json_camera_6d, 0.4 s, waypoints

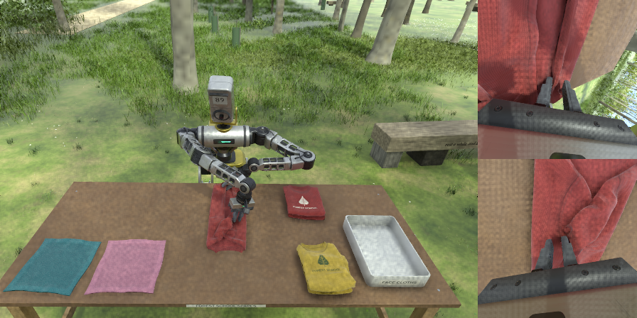R -9 290 1431, -22 82 53, -91 3 -42, 17. L -72 153 1652, -72 58 37, -69 -60 -40, 21. Base. Camera 1803, 2 -84 -54
{"right": {"position": [-0.009, 0.290, 1.431], "rotation": [0.360, 0.576, -0.734, -0.906, 0.027, -0.423], "gripper": 0.017}, "left": {"position": [-0.072, 0.153, 1.652], "rotation": [0.012, 0.543, -0.839, -0.691, -0.602, -0.400], "gripper": 0.021}, "base": [0.000, 0.000, 0.000]}

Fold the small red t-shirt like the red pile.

{"right": {"position": [0.009, 0.246, 1.421], "rotation": [0.223, 0.536, -0.814, -0.975, 0.100, -0.201], "gripper": 0.017}, "left": {"position": [-0.037, 0.115, 1.628], "rotation": [0.014, 0.546, -0.838, -0.835, -0.455, -0.310], "gripper": 0.021}, "base": [0.000, 0.000, 0.000]}
